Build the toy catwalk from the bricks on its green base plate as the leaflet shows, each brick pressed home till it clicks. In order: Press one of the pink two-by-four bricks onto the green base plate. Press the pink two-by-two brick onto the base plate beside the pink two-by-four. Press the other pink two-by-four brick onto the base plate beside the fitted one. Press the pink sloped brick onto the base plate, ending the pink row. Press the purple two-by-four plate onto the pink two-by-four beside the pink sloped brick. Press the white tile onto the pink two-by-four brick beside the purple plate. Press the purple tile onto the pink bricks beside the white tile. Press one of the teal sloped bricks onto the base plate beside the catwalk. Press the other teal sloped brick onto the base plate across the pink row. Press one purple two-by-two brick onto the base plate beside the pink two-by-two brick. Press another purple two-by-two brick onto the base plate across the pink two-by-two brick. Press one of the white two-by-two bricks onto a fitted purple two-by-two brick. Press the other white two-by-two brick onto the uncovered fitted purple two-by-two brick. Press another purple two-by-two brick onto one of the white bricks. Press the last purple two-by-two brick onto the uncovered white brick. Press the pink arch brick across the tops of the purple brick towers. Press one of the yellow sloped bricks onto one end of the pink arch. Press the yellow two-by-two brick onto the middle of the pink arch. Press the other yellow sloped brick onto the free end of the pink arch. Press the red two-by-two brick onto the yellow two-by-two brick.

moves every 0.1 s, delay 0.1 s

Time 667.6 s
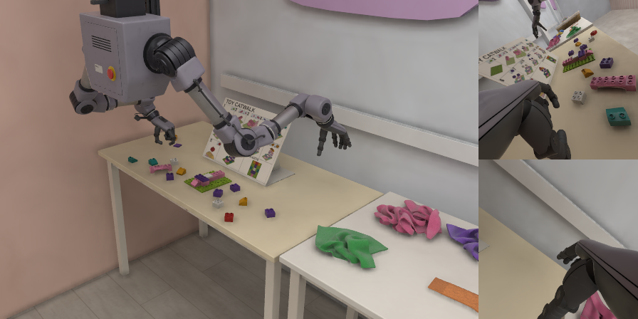C524 R584676672500600500574500568096t515488623i526605624m505606625r484606622l460602603e499648616 L414715775509599491407511536025t515481608i523426609m505457574r489460566l473462560e337649732

L514511553505496505500
L513512549504496504500
L511512542504496504500
L508513531503497503500
L506513521503498502500
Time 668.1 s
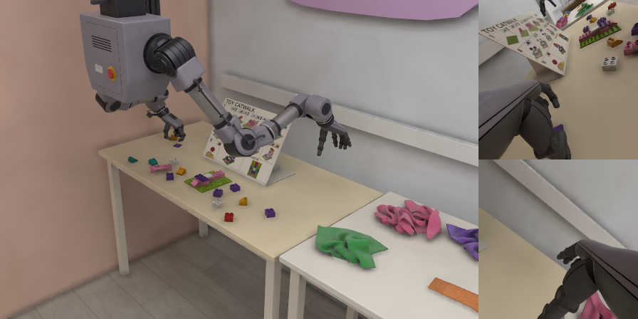C524 R584676672500600500574500568096t515488623i526605624m505606625r484606622l460602603e499648616 L420721801502600498404503529025t515481608i523426610m505457574r489460566l473462560e361650744

L502509511
L500504504501500501500
hold
hold
hold
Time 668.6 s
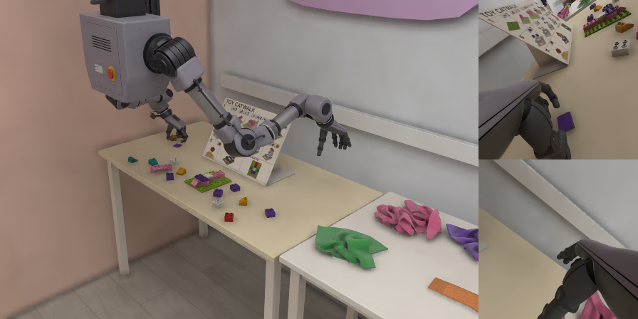C524 R584676672500600500574500568096t515488623i526605624m505606625r484606622l460602603e499647616 L422725806500600500404500528025t515481608i523426610m505457574r489460566l473462560e369648748

hold
L501500499
hold
hold
hold
L500507501
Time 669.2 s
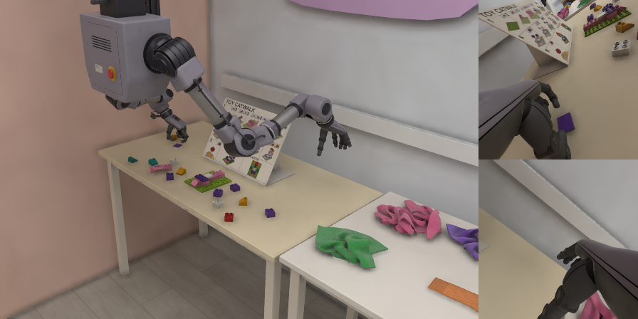C524 R584676672500600500574500568096t515488623i526605624m505606625r484606622l460602603e499647616 L422725806500600500404500528025t515481608i523426610m505457574r489460566l473462560e369648747

L500513502
L501514502
L501510501
L500507500
L500505500
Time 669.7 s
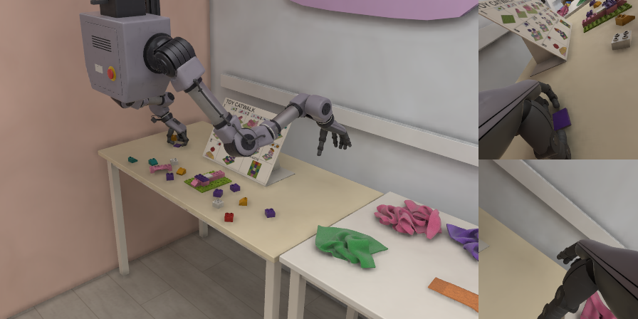C524 R584676672500600500574500568096t515488623i526605624m505606625r484606622l460602603e499647616 L422730807500600500404500528025t515481608i523426610m505457574r489460566l473462560e374647749

L500503500
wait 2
Lt501495500i500503500
Lt500494500i499504500
hold
Li500504501
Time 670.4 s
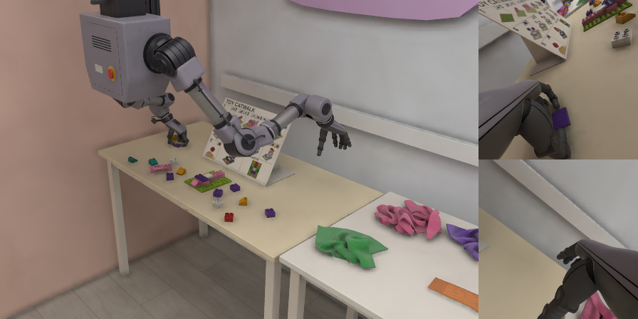C524 R584676672500600500574500568096t515488623i526605624m505606625r484606622l460602603e499647616 L422731807500600500404500528020t516478608i523428609m505457574r489460566l473462560e375647749

Li500504501
L499502499500501500500i499504501
Lt500502500i500500501
Lt501499500i500501500m500500499l500500499
Lt501497499i500503498m500500497r500500497l500500497
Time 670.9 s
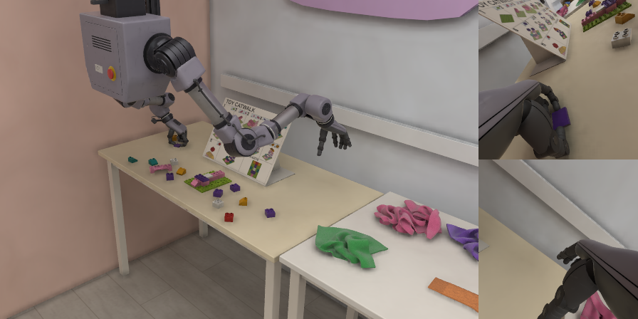C524 R584676672500600500574500568096t515488623i526605624m505606625r484606622l460602603e499647616 L423731807501600500404501529017t515476608i523433609m505457574r489460566l473462560e375647750

hold
L499499499t500496499i499505499m500500497r500500497l500500497
L500495499m500500497r500500497l500500498
L499492499m500500497l500500498
L499491500t501495499i500504499m500500497r500500497l500500498
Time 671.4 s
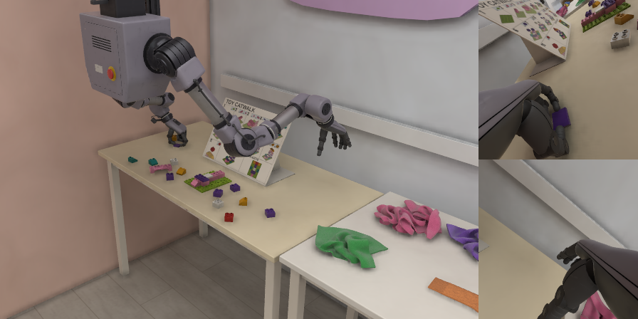C524 R584676672500600500574500568096t515488623i526605624m505606625r484606622l460602603e499648616 L422730807500600500404500529015t515475608i523434609m505457570r489459562l473462556e374647749

L500490500i500505499m500500497r500499497l500499498
L500489500m500500497l500499498
L500491500
L500495500m500499497r500499498l500499498
hold
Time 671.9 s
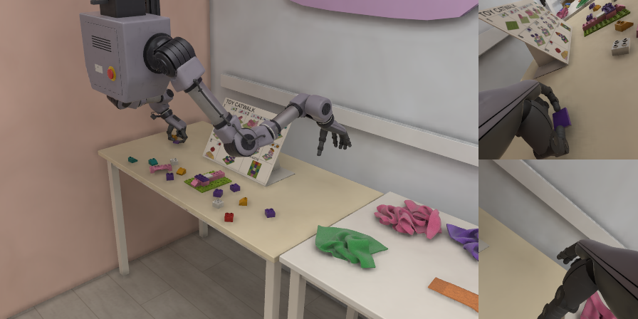C524 R584676672500600500574500568096t515488623i526605624m505606625r484606622l460602603e499647616 L422725807500600500404500529015t515475608i523434610m505456565r488459558l473461553e370648748

L500500500
hold
L499493500
L498482500
L494478499
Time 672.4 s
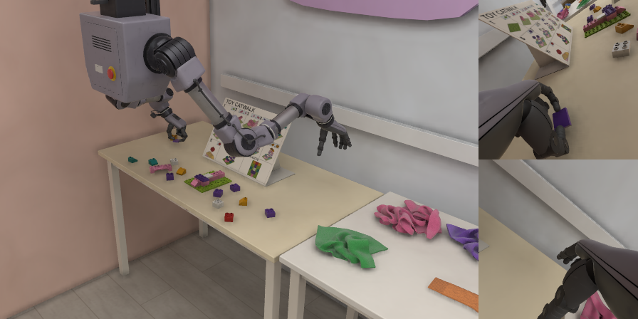C524 R584676672500600500574500568096t515488623i526605624m505606625r484606622l460602603e499647616 L422722807500600500404500529015t515475608i523434610m505455563r488458556l472461551e369648748

L488482497
L488489495
L493495497
hold
hold
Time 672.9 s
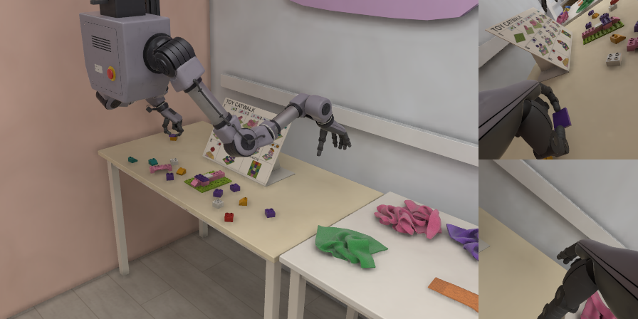C524 R584676672500600500574500568096t515488623i526605624m505606625r484606622l460602603e499647616 L418716805500600500404500529015t515475608i523434610m505455563r488458556l472461551e359648746

hold
hold
B499499499
B495498493
B485495482
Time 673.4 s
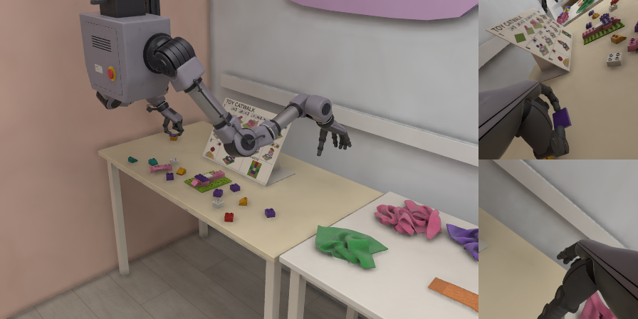C524 R584676671500600500574500567096t515488623i526605624m505606625r484606622l460602603e499647616 L418716805500600500404500529015t515475608i523434610m505455563r488458556l472461551e360648746

B474492468
B463489455
B454487444
B446486435
B440485427
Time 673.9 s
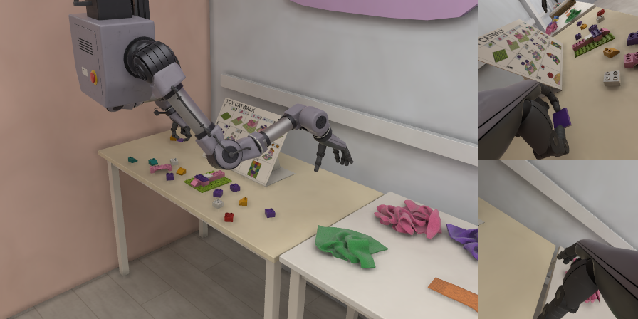C524 R576676629500600500583500556096t515488623i526605624m505606625r484606622l460602603e486647591 L432716787500600500410500543015t515475608i523434610m505455563r488458556l472461551e364648738

B436484422
B435483420
B436483422
B439484426
B444486432
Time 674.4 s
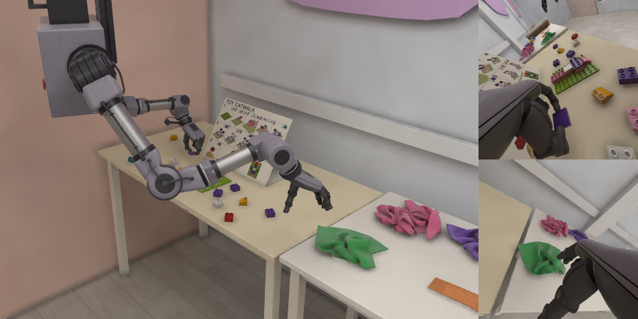C524 R543676555500600500595500531096t515488623i526605624m505606625r484606622l460602603e446647543 L447716745500600500425500566015t515475608i523434610m505455563r488458556l472461551e370648719

B450487438
B460489451
B470491462
B481494476
B491497489
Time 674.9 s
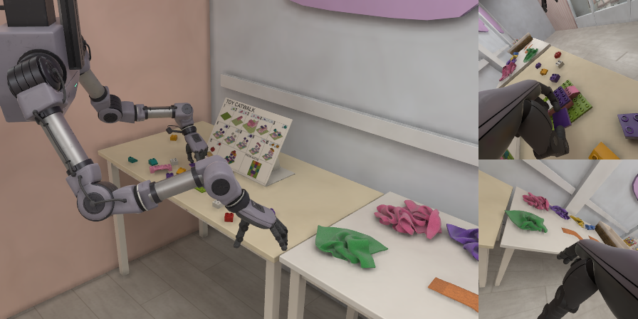C524 R509676512500600500599500512096t515488623i526605624m505606625r484606622l460602603e409647517 L451716717500600500439500579015t515475608i523434610m505455563r488458556l472461551e370648704

hold
hold
hold
hold
hold
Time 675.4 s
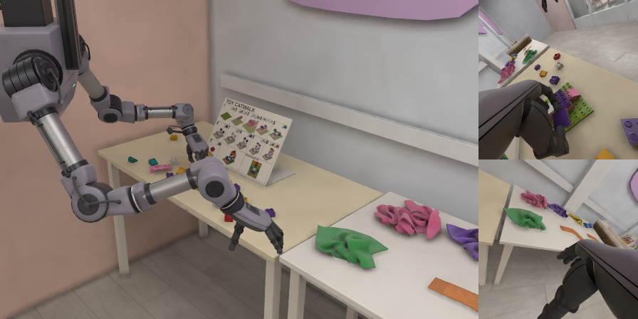C524 R508676510500600500599500511096t515488623i526605624m505606625r484606622l460602603e406647515 L452716716500600500440500580015t515475608i523434610m505455563r488458556l472461551e370648702

hold
hold
L515498498501496500500
L530497495501491500500
L543498492502487499500
L543501493502487499500
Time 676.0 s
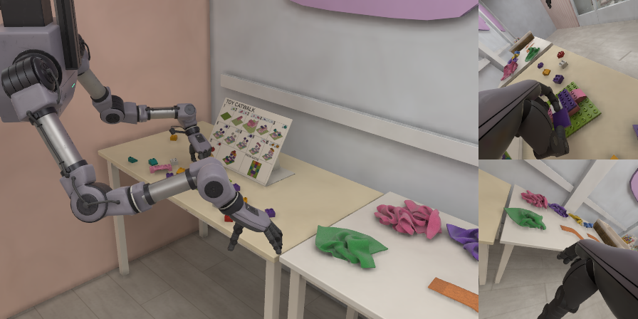C524 R507676510500600500599500511096t515488623i526605624m505606625r484606622l460602603e406648515 L457715715500600500435500576015t515475608i523434610m505455563r488458556l472461551e374648700

L534507494502489499500
L523511497502492500500
L511509498t500495499i500505498r500499500l500499499
L504504499
hold
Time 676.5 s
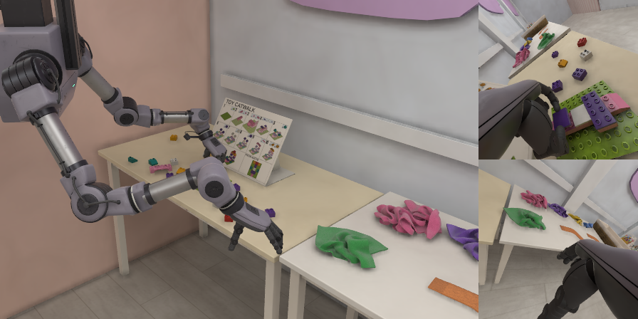C524 R507676510500600500599500511096t515488623i526605624m505606625r484606622l460602603e406648515 L473718712500600503423498564015t515475608i523434610m505455563r488457556l472460551e388647692

hold
hold
hold
L500500501
hold
L501500501
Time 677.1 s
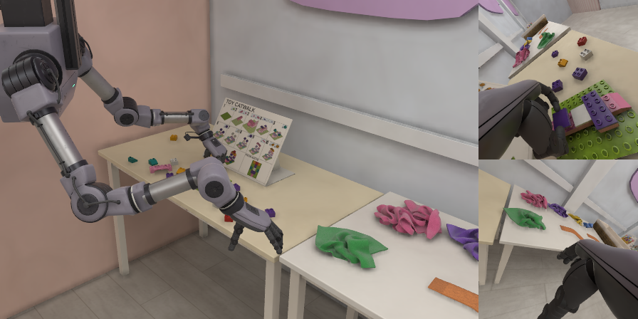C524 R507676510500600500599500511096t515488623i526605624m505606625r484606622l460602603e406647515 L473719712500600503423498564015t515475609i523435610m505455563r488457556l472460550e388647692

hold
hold
L500500500500499500500
L500501500
L500504500501498500500
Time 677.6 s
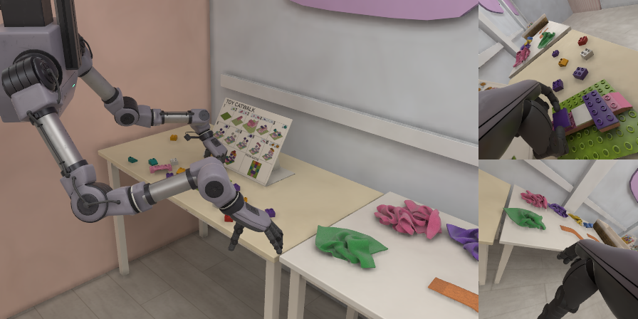C524 R507676510500600500599500511096t515488623i526605624m505606625r484606622l460602603e406647515 L473719713500600503423498563015t515475609i523435610m505455563r488457556l472460550e388647692

L501506499
L500509498
L500508499
L499505499
L499503500
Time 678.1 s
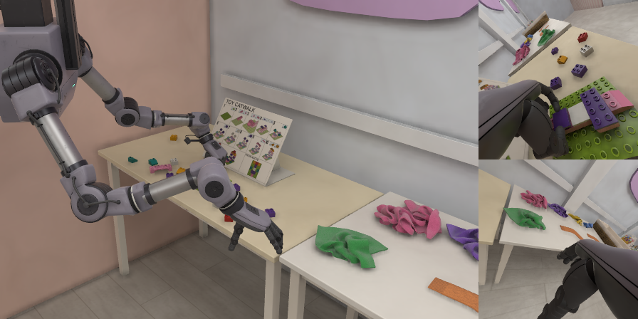C524 R507676510500600500599500511096t515488623i526605624m505606625r484606622l460602603e406647515 L473722712500600504422498562015t515475609i523435610m505455563r488457556l472460550e389647691

L498502500
hold
L500500499
L501501498
L501501499
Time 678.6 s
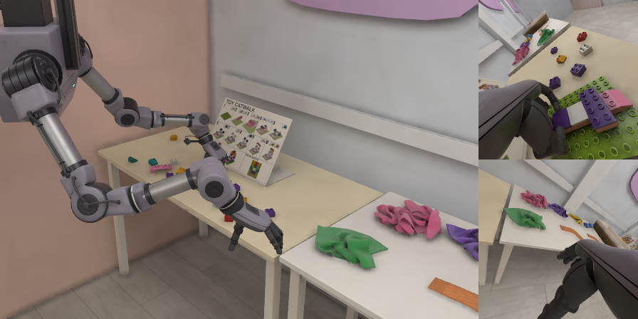C524 R507676510500600500599500511096t515488623i526605624m505606625r484606622l460602603e406647515 L473723712500600504422498562015t515475609i523435610m505455563r488457556l472460550e389647691

L500502501
hold
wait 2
L499502500
L498504500
hold
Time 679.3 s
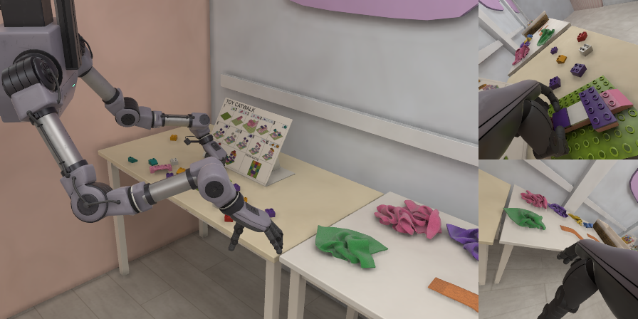C524 R507676510500600500599500511096t515488623i526605624m505606625r484606622l460602603e406647515 L473723712500600504422498562015t515475608i523434610m505455563r488457556l472460550e389647691

hold
hold
L500501500t501498499i500503499
L500500501t500501500i500501500
L501498501i500499500
L500495501t500501500
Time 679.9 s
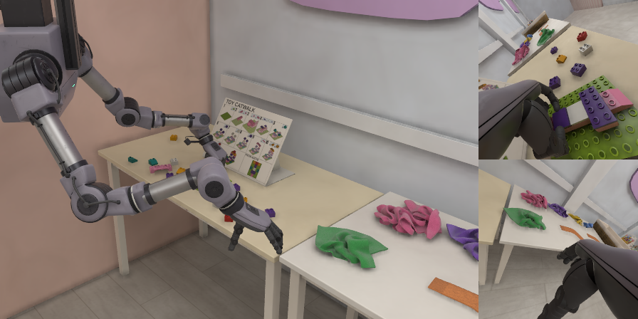C524 R507676510500600500599500511096t515488623i526605624m505606625r484606622l460602603e406648515 L473723712500600504422498562016t515476608i523434610m505455563r488457556l472460550e390647690

L499490501t500501500i500498500
L497487501t500502500i500497500m500500502r500501501l500501501
L498490501i500496500m500501506r500501505l500501504
Lr500503507l500501505
Lt501501500m500500506r500502507l500501505
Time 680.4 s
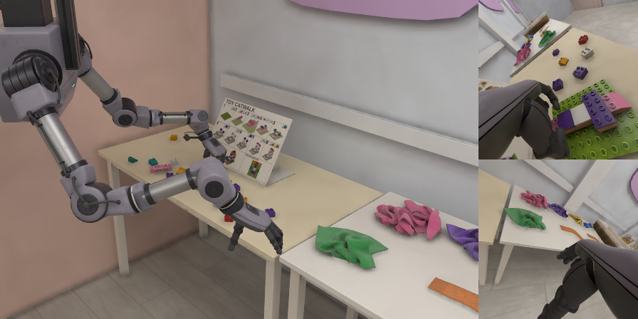C524 R507676510500600500599500511096t515488623i526605624m505606625r484606622l460602603e406647515 L472718713500600504422497562020t515478608i523430610m505456567r488458559l472461553e387648692

Lt501500500m500500506l500501504
Lt501498500i500502500m500500505r500500503l500501504
Lt500494500i499505500l500501503
Lt500491500
Lt500492500i500505500
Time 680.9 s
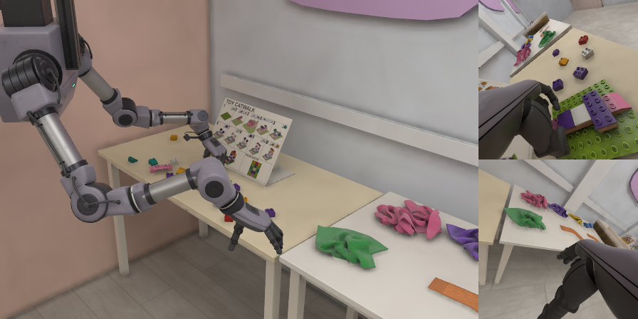C524 R507676510500600500599500511096t515488623i526605624m505606625r484606622l460602603e406647515 L472718713500600504422498562015t515474608i523433610m505457574r489460566l473462559e387648692

Li499505500
Lt500502500i500505500
Lt500502500
Lt500499500
Lt500499499i500502499
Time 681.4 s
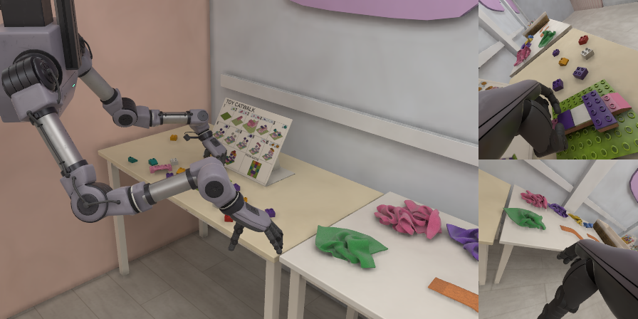C524 R507676510500600500599500511096t515488623i526605624m505606625r484606622l460602603e406647515 L472718713500600504422498562007t516470609i522439610m505456574r489460566l473462560e387648692

Lt501495498i500505498m500500498r500500498l500500498
Lt500501500i500499500m500500501r500501500l500500499
Lt500499501i500498501m500500501r500500501l500500501
Lm500500501r500500501l500500501
L500502500
L500504500
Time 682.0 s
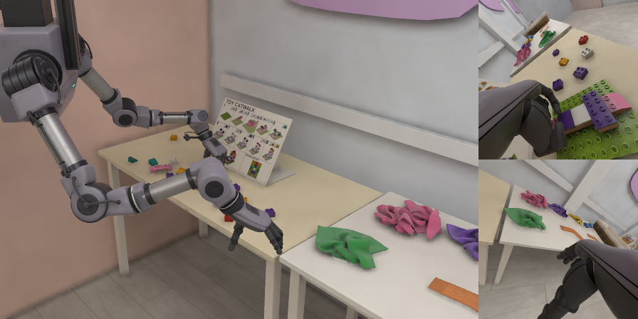C524 R507676510500600500599500511096t515488623i526605624m505606625r484606622l460602603e406647515 L472718713500600504422498562005t516468608i522440610m505457575r489460566l473462560e387648692

L499506499
L498508499
L497509499
L498508499
L497509499
